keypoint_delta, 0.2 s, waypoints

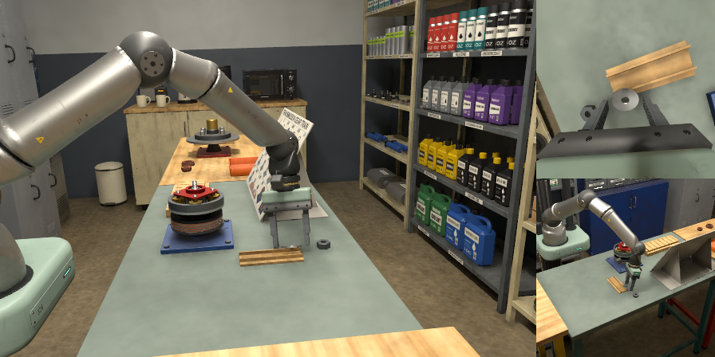R 40 407 929, 6 97 -24, -99 10 13, 62. Base. Camera 1247, -1 26 96, 100 3 0

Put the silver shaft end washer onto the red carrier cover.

R500500500461503505540496495 B500499500
